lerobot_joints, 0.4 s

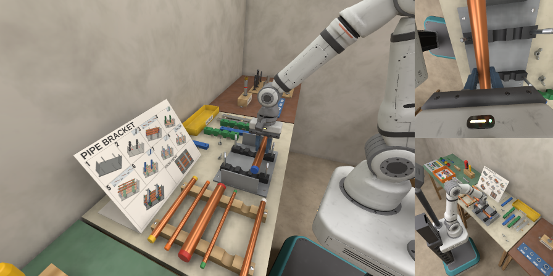R joints -10 9 132 0 40 -94, 418 64 106, 0 0 -100, 97 25 0, 27. Torso joints 491. Base. Camera 185 661 558, 55 -63 -54, -77 -64 -4
{"j1.pos": -10.1, "j2.pos": 8.8, "j3.pos": 131.6, "j4.pos": 0.1, "j5.pos": 39.7, "j6.pos": -94.2, "grip.pos": 25, "t1.pos": 490.7, "forward.pos": 0.0, "left.pos": 0.0, "turn_left.pos": 0.0}

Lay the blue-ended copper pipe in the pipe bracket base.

{"j1.pos": -10.1, "j2.pos": 9.3, "j3.pos": 131.8, "j4.pos": 0.0, "j5.pos": 38.9, "j6.pos": -94.0, "grip.pos": 1, "t1.pos": 490.7, "forward.pos": -0.1, "left.pos": 0.0, "turn_left.pos": 0.0}
